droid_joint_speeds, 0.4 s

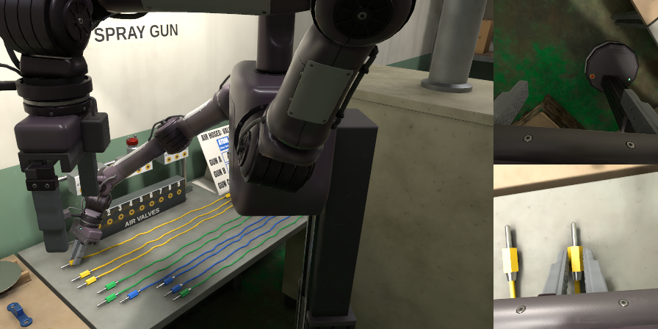R joints 53 27 -87 23 -33 22 47, 624 -318 18, 37 34 -87, 67 -74 -1, 16. L joints 15 146 2 113 -84 58 109, 331 391 604, 0 0 -100, 0 -100 0, 110. Torso joints 904. Base. Camera 170 815 846, -8 -91 -40, -100 7 3

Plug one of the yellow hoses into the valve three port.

[-0.15, 0.69, 0.38, 1.31, -0.10, -0.68, 0.24, 1.00, 0.00, 0.00, 0.00, 0.00, 0.00, 0.00, 0.00, 0.00, 0.000, 0.000, 0.000, 0.000]
